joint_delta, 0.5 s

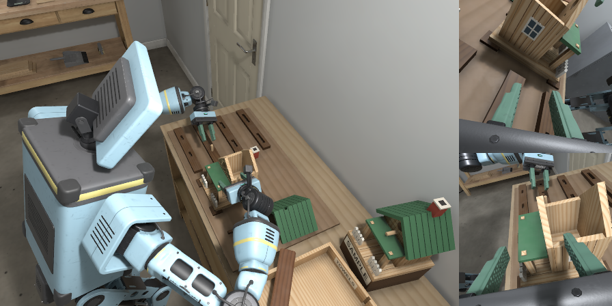R joints 69 77 -47 123 -57 45 -48, 438 -211 1038, 25 85 -47, 96 -28 1, 76. L joints 87 23 -56 58 -62 91 -58, 559 84 952, -35 -79 -50, -91 16 38, 40. Torso joints 436. Base. Camera -25 -730 1923, 45 52 -73, 75 -66 0

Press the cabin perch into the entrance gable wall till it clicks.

L490523492524407447285500
